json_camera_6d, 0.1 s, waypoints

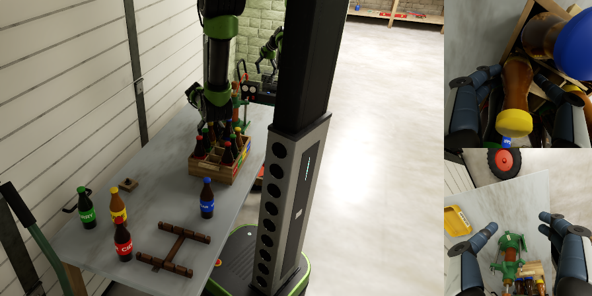R 250 -428 2055, -2 83 56, 88 28 -38, 68, tips 0 -43 145, 12 42 147, -12 42 147. L -54 -57 1716, -4 83 56, 100 0 7, 52, tips 0 35 145, 12 -35 146, -12 -34 146. Base. Camera 1040, 2 -83 -56
{"right": {"position": [0.250, -0.428, 2.055], "rotation": [0.476, -0.485, 0.734, 0.879, 0.282, -0.384], "gripper": 0.068, "thumb": [0.000, -0.043, 0.145], "index": [0.012, 0.042, 0.147], "middle": [-0.012, 0.042, 0.147]}, "left": {"position": [-0.054, -0.057, 1.716], "rotation": [-0.059, -0.561, 0.826, 0.997, 0.001, 0.072], "gripper": 0.052, "thumb": [0.000, 0.035, 0.145], "index": [0.012, -0.035, 0.146], "middle": [-0.012, -0.034, 0.146]}, "base": [0.000, 0.000, 0.000]}

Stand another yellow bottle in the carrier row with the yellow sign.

{"right": {"position": [0.249, -0.428, 2.055], "rotation": [0.476, -0.486, 0.733, 0.879, 0.282, -0.384], "gripper": 0.068, "thumb": [0.000, -0.043, 0.145], "index": [0.012, 0.042, 0.147], "middle": [-0.012, 0.042, 0.147]}, "left": {"position": [-0.055, -0.118, 1.669], "rotation": [-0.068, -0.561, 0.825, 0.997, -0.004, 0.080], "gripper": 0.052, "thumb": [0.000, 0.034, 0.145], "index": [0.012, -0.034, 0.146], "middle": [-0.012, -0.035, 0.147]}, "base": [0.000, 0.000, 0.000]}
